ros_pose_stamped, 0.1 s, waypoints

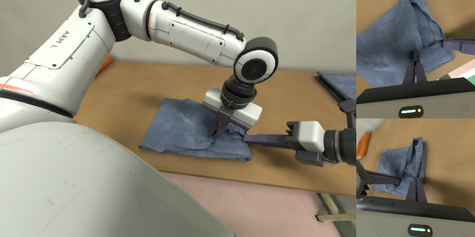R 443 -25 846, 17 69 -71, 34 -72 -61, 2. L 396 78 839, 3 8 -100, -4 -100 -8, 7. Base. Head 35 48. Camera 134 45 1184, 55 38 -74, 57 -82 0
right_pose: {position: {x: 0.4428, y: -0.0253, z: 0.8462}, orientation: {x: -0.915, y: -0.130, z: -0.141, w: 0.354}}
right_gripper: {position: 0.0020}
left_pose: {position: {x: 0.3956, y: 0.0784, z: 0.8391}, orientation: {x: -0.999, y: 0.019, z: -0.014, w: 0.040}}
left_gripper: {position: 0.0066}
base: {forward: 0.0000, left: 0.0000, turn_left: 0.000}
head: {pan: 0.611, tilt: 0.837}

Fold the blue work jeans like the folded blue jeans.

right_pose: {position: {x: 0.4433, y: -0.0258, z: 0.8467}, orientation: {x: -0.915, y: -0.134, z: -0.145, w: 0.353}}
right_gripper: {position: 0.0001}
left_pose: {position: {x: 0.3948, y: 0.0794, z: 0.8481}, orientation: {x: -0.999, y: 0.020, z: -0.014, w: 0.037}}
left_gripper: {position: 0.0055}
head: {pan: 0.608, tilt: 0.836}
